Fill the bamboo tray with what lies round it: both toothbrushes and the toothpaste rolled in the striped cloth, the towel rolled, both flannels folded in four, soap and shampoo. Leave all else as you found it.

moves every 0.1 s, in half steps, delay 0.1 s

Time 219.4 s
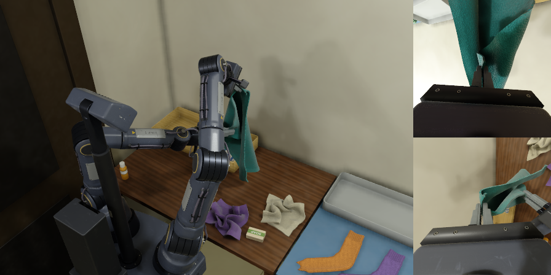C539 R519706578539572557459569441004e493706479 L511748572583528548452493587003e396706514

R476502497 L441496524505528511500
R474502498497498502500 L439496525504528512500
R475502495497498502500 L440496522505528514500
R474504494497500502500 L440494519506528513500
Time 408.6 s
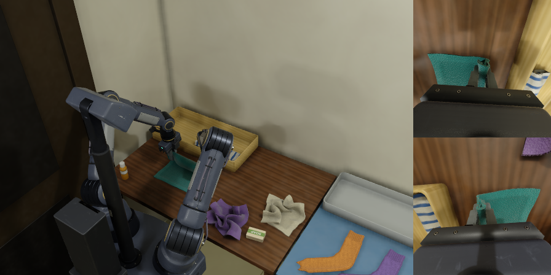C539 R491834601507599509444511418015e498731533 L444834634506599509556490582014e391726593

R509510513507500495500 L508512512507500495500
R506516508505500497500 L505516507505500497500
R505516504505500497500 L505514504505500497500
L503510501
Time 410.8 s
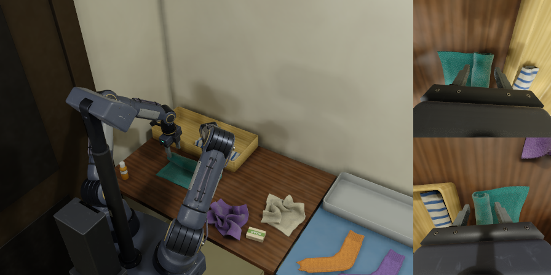C539 R492827602505600507443508418058e499729530 L444827634505600507556492582058e389724591

R465506442493500505500 L464506447493500505500
R461508437493500505500 L460508442493500505500
R461510437495500503500 L462510441495500503500
R467512445495500503500 L466512448495500503500
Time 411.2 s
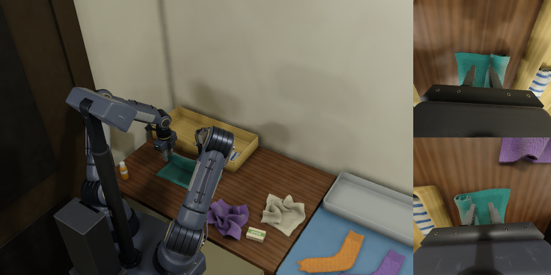C539 R485828591502600502443503418029e499725526 L438828624502600503557497582029e386721588

R475514457 L473514458
R483524468 L479524470
R488530476 L486532480
R493532486 L491534487
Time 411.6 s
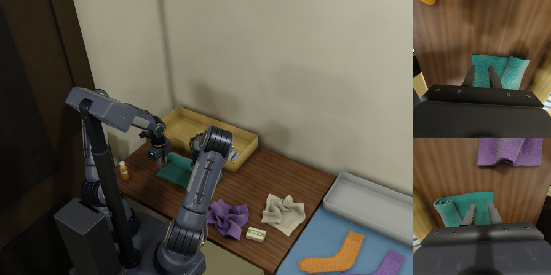C539 R479832582500600500443500418029e497723524 L432832616500600501557499582029e383719585

R494528492 L495528489
R495518493 L498516494
hold
L499498498
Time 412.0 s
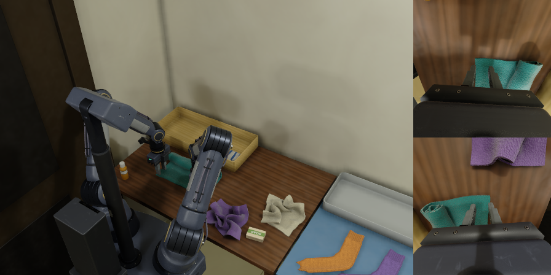C539 R478838580500600500443500418029e497724526 L431838614500600500557499582029e385721587

hold
hold
hold
R501504497 L501506497
R502512496 L501512497
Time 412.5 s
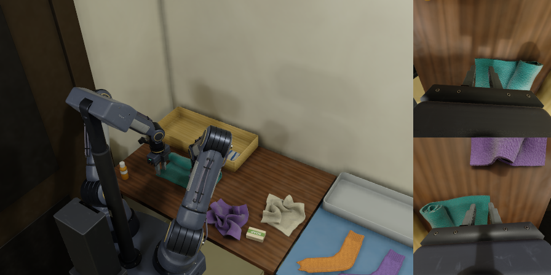C539 R478838580500600500443500418029e497724526 L430838614500600501557499582029e385721587

R502516496 L501514497
R502514496 L501512497498502501500
R501508497 L501508497
L499502498500500500500
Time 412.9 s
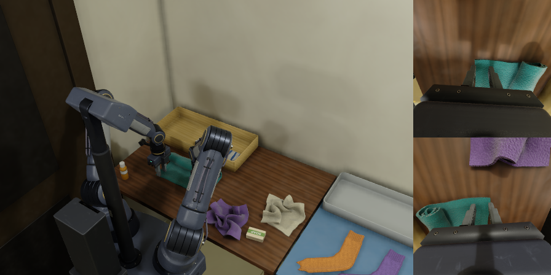C539 R478841579500600500443500418029e497726528 L431841614500600500557500582029e386722589

hold
hold
L501500497
R501500497 L501502497
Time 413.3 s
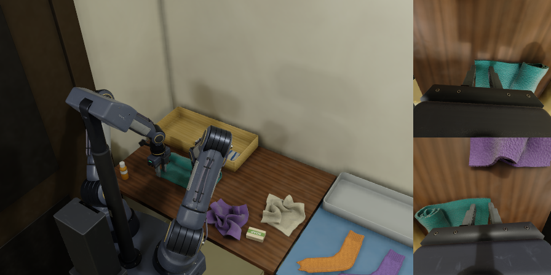C539 R479841579500600500443500418029e497726528 L430841614500600500557500582029e386722589

R501504497 L501502497
R501506497 L501504497
R499504498 L501504497500500500497
R499504498 L499504498500500500490
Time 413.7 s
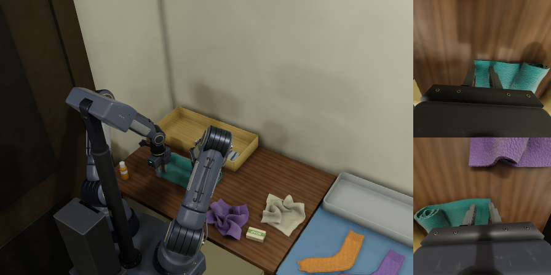C539 R479842579500600500443500418029e497726528 L431842614500600500557500582029e387723589

R499504498498500501492 L499504498500500500492
R499504498
hold
L501504497500500500503
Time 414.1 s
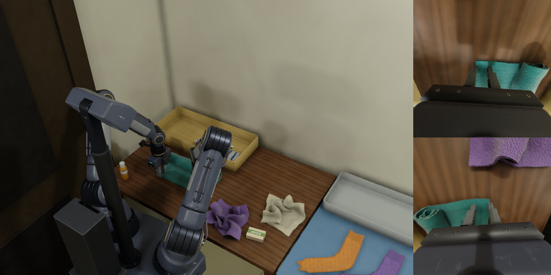C539 R479842579500600500443500418021e497726529 L431842614500600500557500582019e387723590

R499504496500500500494 L501504497500500500495
hold
L499502498
L499502498498500501492
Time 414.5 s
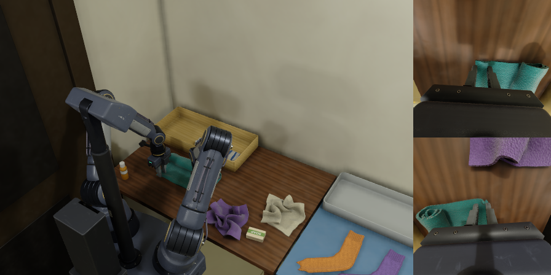C539 R479842579500600500443500418016e497726529 L431842614500600500557500582022e387723590

hold
hold
R499504496500500500492 L499504496500500500493
R499504496500500500492 L499504496500500500493
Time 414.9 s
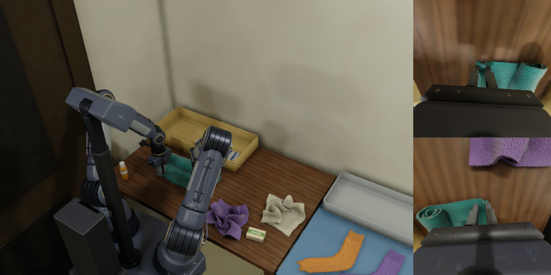C539 R479842579500600500443500418016e497726529 L431842614500600500557500582015e387723590

R499504496500500500492
L498502497
hold
R501504497498500501495
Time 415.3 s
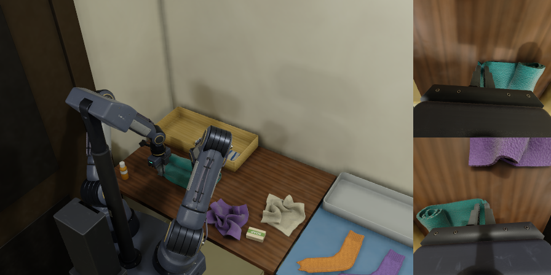C539 R478842579500600501443501418010e497726528 L431842614500600500557500582007e387723590

R501504497498500501495
L498504497
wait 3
R501506497
hold
R501504497
hold
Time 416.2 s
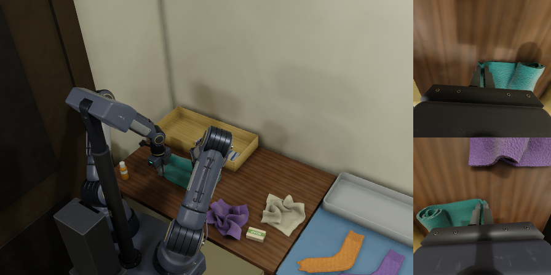C539 R478842579500600500443500418005e497726529 L431842614500600500557500582007e387723590

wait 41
R503492501 L500490500498500501500
R505476504498498501500 L503476505497500502500
R508458509497498502490 L507458510497500502500
R510446515494500502500 L509448513495500503500
R512444521491500504500 L512448521493500505500
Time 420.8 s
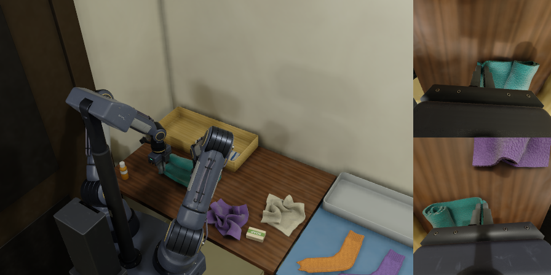C539 R479838581499600499444498417004e498725527 L431837615499600498557502582006e386722588

R517450527490500507500 L514454527490500507495
R523458533488500508500 L520460532488500508500
R525466536488500508500 L524466535488500511500
R526476541487500509500 L525476536486500512500
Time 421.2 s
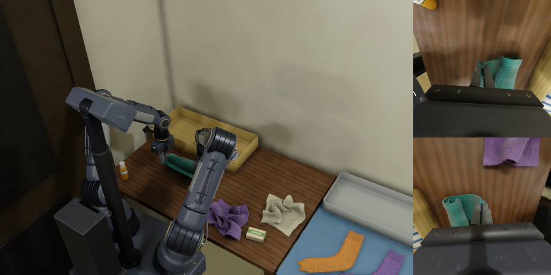C539 R483827586495600492444490418003e501727526 L434828620495600492557510582006e386722589

R528486541485500510500 L525486536485500510500
R527494539485500510500 L524492535487500509500
R525498536487500509500 L522496531487500509500
R522504528488500508500 L518502526487500509500
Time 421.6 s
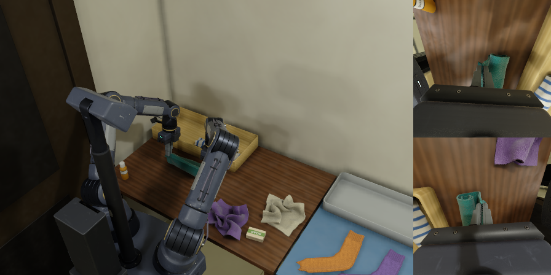C539 R488824595488598482445478419003e503735534 L440824628488598482555522580004e393729596

R518514522488500508500 L515510521488500508500
R515522519488500508500 L511516516490500510500
R513528518490500507500 L509522513491500508500
R511526512492500506500 L507520510492500506500
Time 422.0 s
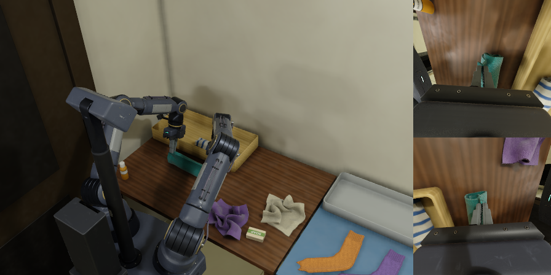C539 R492826601482595473447467422003e503746542 L443826634481595473554533578004e401738601

R506520505 L505514507495500503500
R504510502498500501500 L501506502497500502500
hold
hold
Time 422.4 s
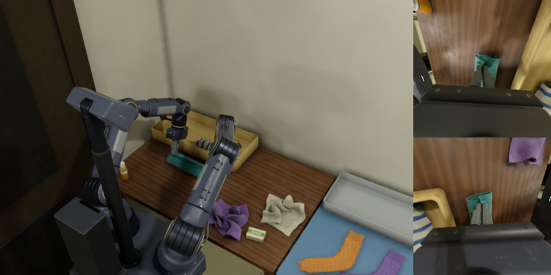C539 R494830603479593469448463423003e503753546 L444829636479593469553538576004e404743604

L501500497
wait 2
R502498499500500500517 L500498500500500500516
R503498501 L501500502
R505500504 L505500504
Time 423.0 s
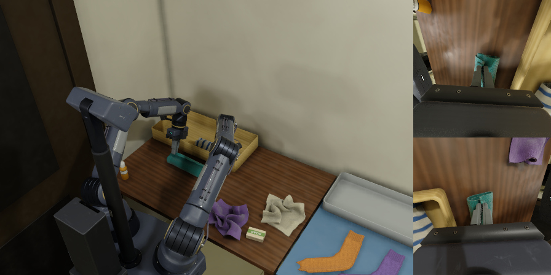C539 R494830604479593469448463423003e503753546 L445829636479593469553538576004e405743604

R506500505 L506500505
R508502512 L510502510502500499500
R509504513502500499500 L511504516
R511506516503500498500 L515506521505500497500
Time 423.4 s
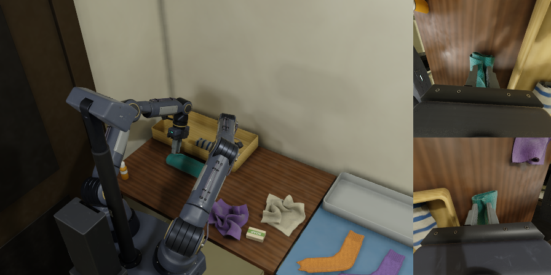C539 R496831606479593469448463423020e502755548 L446830638479593469553537576020e406745605

R514506517505500497500 L518506522508500497500
R512506514507500495500 L514504517508500497500
R508502509508500494520 L511502512508500494520
R502490503512500492500 L505490507512500492500
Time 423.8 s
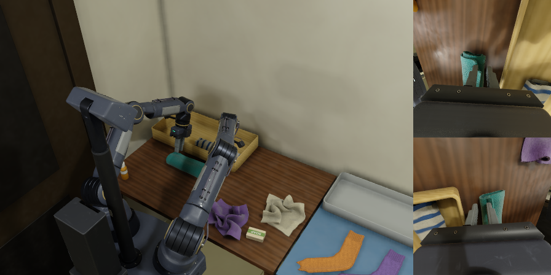C539 R498832609481594473447467422020e502758549 L449831642481594473553533578020e409748606

R500474500515500490500 L500476500513500491500
R498464497516500489500 L501468497515500490500
R495464496516500489536 L499466496516500489539
R490472490516500489500 L495474489518500487500
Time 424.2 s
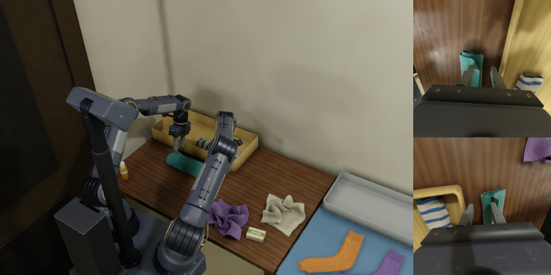C539 R498827610488598482445479419047e502750545 L450827643488598483555521581047e405742603

R485480481516500489500 L489482481518500487500
R481486472516500489500 L482488471516500489500
R476490468516500489500 L479490466515500490500
R478492472513500491500 L481494469512500492500
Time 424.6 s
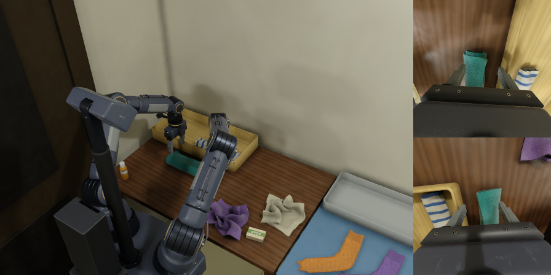C539 R495824606496600494443493418076e501738537 L447824639496600495557507582076e397732597

R482494478508500494500 L486496476508500494500
R492496488 L493498486505500497500
R498498494
hold
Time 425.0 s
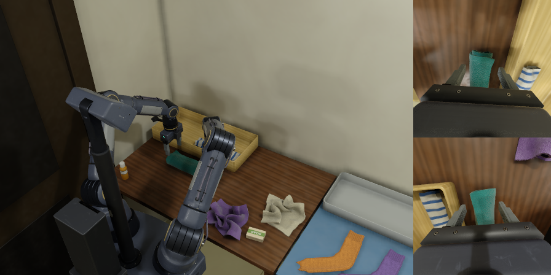C539 R492823603500600499443499418076e500731532 L445823635500600500557500582076e391726593

hold
R499508498504500499510 L501508497502500499510
R499520498508500497500 L499520496505500497500
R499536498510500493500 L499536496508500494500
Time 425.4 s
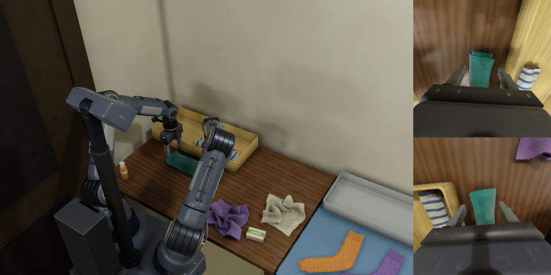C539 R492824603501600501443501418076e500731532 L445825635500600501557499582076e391726593

R498548497513500491500 L501546494512500492500
R498554497515500490500 L503552493513500491500
R498552497513500491500 L503550493513502491500
R498542497512500492500 L501540494512502492500
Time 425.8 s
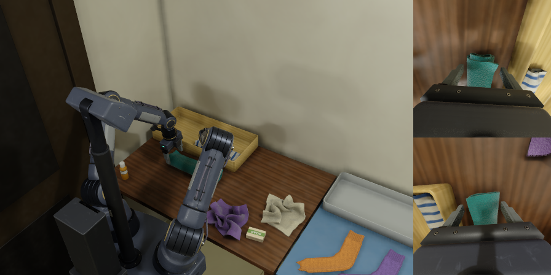C539 R492834602507599510444512418086e498731533 L445834634506599509556489582086e392726593

R498530497509500496500 L501530494508500494500
R499512498 L501512497
L501502497502500499500
hold
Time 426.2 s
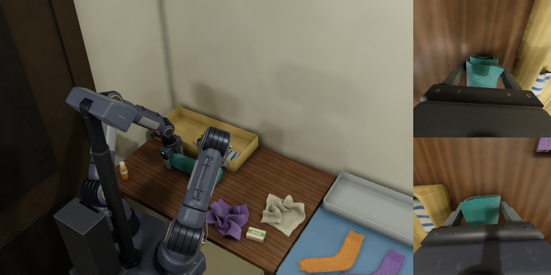C539 R491840602509598515444518419086e496731534 L445840634509599514556483581086e393727594

R499498498500500500487 L499498498500500500487
hold
hold
R501498497
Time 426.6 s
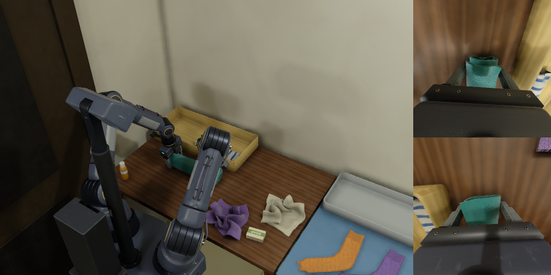C539 R491840602509598515444517419086e496731534 L445840634509599514556483581073e393727594

hold
hold
R499498498500500500490 L501498497502500499490
R499500498500500500490 L501500497502500499490
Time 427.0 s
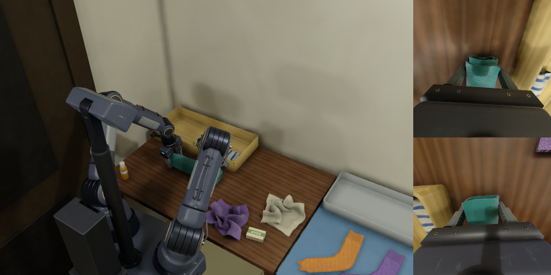C539 R491840602509598515444517419066e496731534 L445840634510599514556483581066e393727594

R501502497502500499490 L502500499500500500490
R502502499502502499490 L500500500500500500490
R502502499500500500490 L499500498500500500490
R499502498500500500490 L499502498
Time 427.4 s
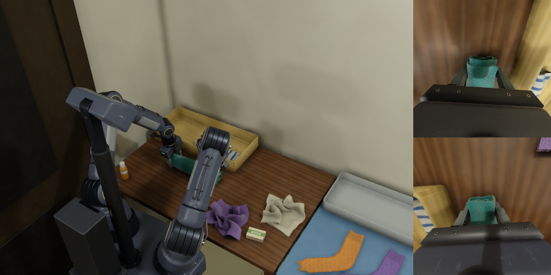C539 R492840602510598515444518419053e496731535 L445840634510598514556483581063e393727594

R499502498500500500490 L501502497500500500490
R499502498 L502502499500500500490
R501502497500500500490 L499502498500500500490
R501500497500500500490 L499498498500500500490
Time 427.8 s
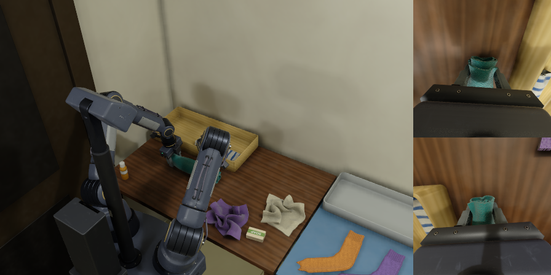C539 R491841603510598515444518419037e496732535 L446841634510599514556483581045e393728594

R499498496500500500490 L499494498500500500490
R499498496500500500490 L499496498500500500490
R501500497498500501490 L499498498500500500490
R502500499498500501490 L499498498500500500490
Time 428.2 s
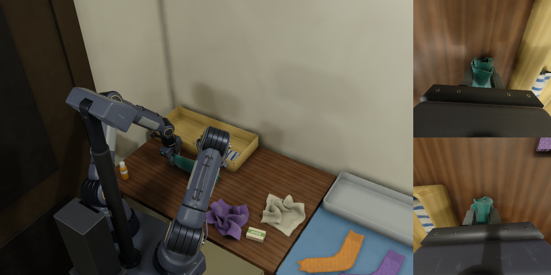C539 R491840602510598515444518419023e496731535 L445840634510599514556483581034e393728594

R502500499500500500490 L499498498501500502490
L499500498501500502490
R501500497 L499500498500500500490
L499500498500500500490
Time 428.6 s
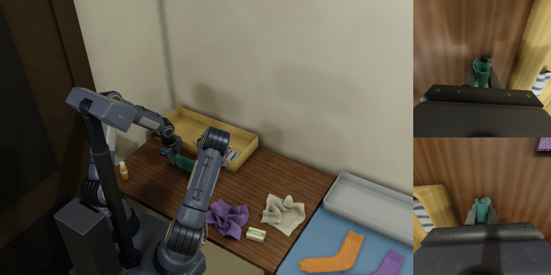C539 R491840602510598515444518419020e496731535 L445840634510599514556483581024e393727594

L499500498500500500490
R501500497500500500490 L499500498500500500490
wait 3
R502488499 L500488500
R502472499 L500474500503498501500
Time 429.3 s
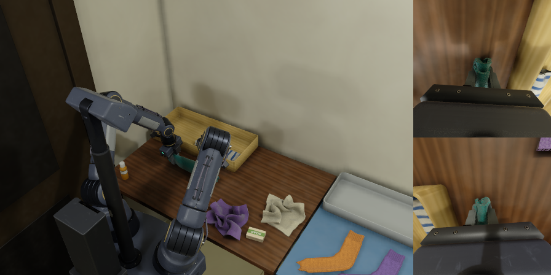C539 R491840602510598515444518419019e496731535 L446840634510599513557483581023e393727594

R504450499502500499500 L503452501
R504434499503500498500 L503436501503498501500
R506428501 L506426501503498498500
R504428502502500496500 L505428504
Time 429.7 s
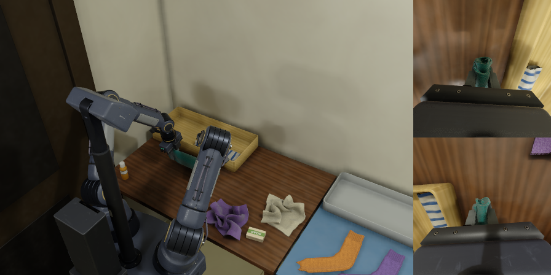C539 R492832603510598516444518419019e496728531 L446832634510598515556482581022e390724591

R507440503 L506440505503500498500
R509454506503500498500 L509456506503500498500
R515472511503500498500 L514472513505500497500
R522484521505500497500 L520484522505500497500
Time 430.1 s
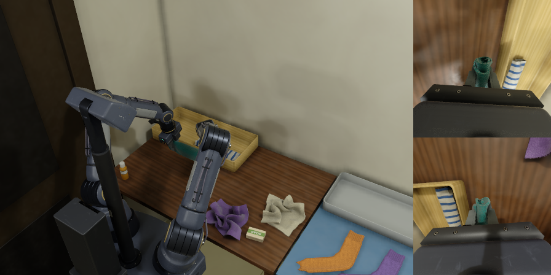C539 R493819604511598517444520420019e496724526 L447819635512598517555479581022e387720586

R531492537507500495500 L531490537508500497500
R540492548508500494500 L539492549508498497500
R548492559510500493500 L547492560508498494500
R554492567512498492500 L551494567510500493500
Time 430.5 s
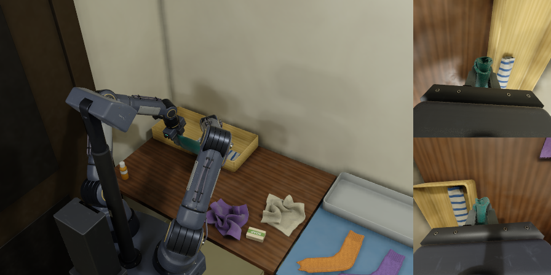C539 R499817611514597520445524420019e497726529 L454817643514597521555475580022e391722589

R558494574513500491500 L557494575512500492500
R560494575513500491500 L558494577512500492500
R560494575512500492500 L558494577510500493500
R557494572512500492500 L553494573511500495500
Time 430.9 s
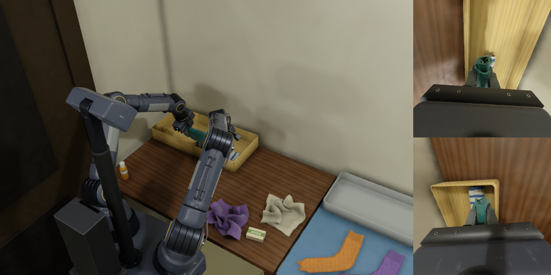C539 R510816626518595527446532422019e498734536 L465816658519594528553467578021e398730595

R550496565512500492500 L547494565511500495500
R543498558510500493500 L540498558508500494500
R537508550508500494500 L535508551507500495500
R535522547508500494500 L530522547507500495500
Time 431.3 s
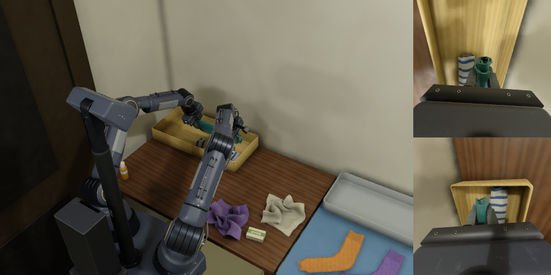C539 R521815640522592532448539424018e499746544 L475815672522592533552460576021e407739601

R528534537 L523534537
R521540527507500495500 L517542527503500498500
R513542515 L509544516
R507540507 L503542508
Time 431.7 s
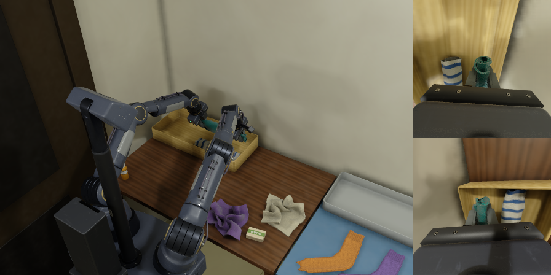C539 R527822649524591535449542425018e498758551 L481822680524590535551457575021e413750605

R504542502 L499542503503500501490
R503544501 L499542503
R503540501 L498540501
R502536499 L497536499
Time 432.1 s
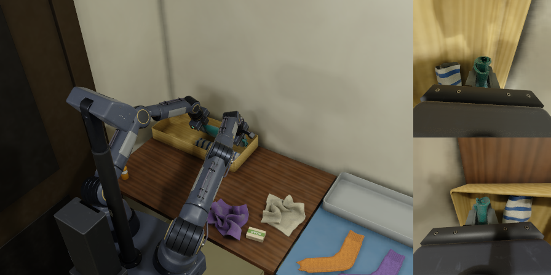C539 R528831650524590536449543426018e498764553 L482831682525590536551456574020e415755607

R502526499 L496528498
R501516497 L497516499
R501506497
hold
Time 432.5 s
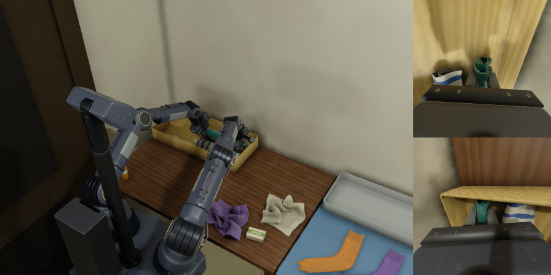C539 R528837650524590536449543426018e499767554 L482837682525590537551456574020e416758607

hold
R501498497502500499526 L498502497500498500524
hold
L495500496
hold
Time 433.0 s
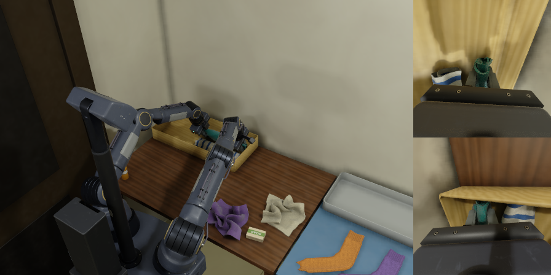C539 R528838650524590536449543426018e499768554 L482837682525589537550455574020e416758607

hold
L501498497
hold
hold
